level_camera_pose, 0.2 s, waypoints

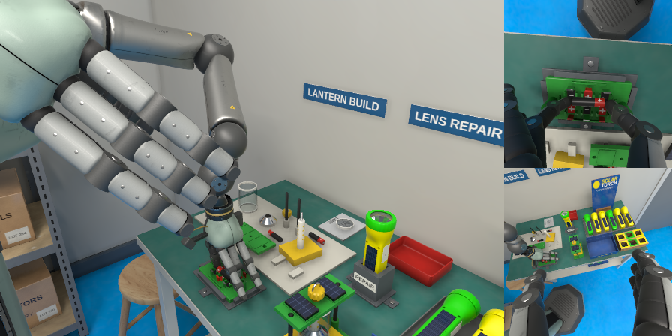R -74 103 272, 58 73 35, 48 3 -88, 126, tips 0 -75 145, 23 74 147, 0 74 147, -23 74 147. L -73 552 675, 3 100 -1, -60 2 80, 51, tips 0 35 145, 23 -102 129, 0 -33 147, -23 -99 133. Base. Camera 587, -1 41 91, 100 2 0
R481526318558573535548503412126t500500500i500500500m500500500r500500500 L482638419503600499440502580051t500500500i500500500m500500500r500500500 B500500500

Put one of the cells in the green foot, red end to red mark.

L482638419503600499439503579041t500495500m500505499r500496496
